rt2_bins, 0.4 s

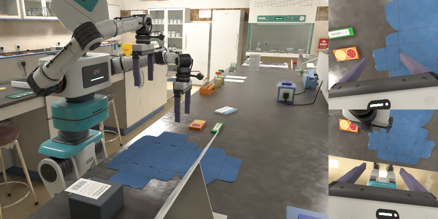R 371 46 293, 0 0 -100, 0 -100 0, 128. L 536 118 124, 0 0 -100, -1 -100 0, 128. Base. Camera 938 -1097 544, -36 89 -29, 93 38 0

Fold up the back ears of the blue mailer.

0 160 73 91 128 128 128 80 139 130 108 128 127 128 80 128 128 128
